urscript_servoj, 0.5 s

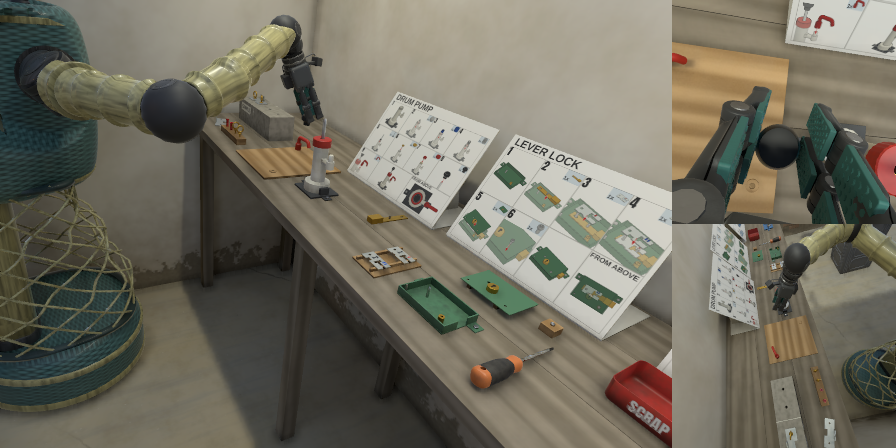R joints 132 82 68 116 83 89 51, 652 -530 1045, 41 -14 -90, -33 -94 0, 33. Torso joints 517. Camera -170 -1532 1348, 63 63 -45, 75 -65 13
servoj([2.3005, 1.4311, 1.1804, 2.0251, 1.4563, 1.5511, 0.8972])
rq_move(180)
set_torso([0.517])

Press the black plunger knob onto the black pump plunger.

servoj([2.3933, 1.4985, 1.2214, 1.9119, 1.4622, 1.6839, 0.7603])
rq_move(213)
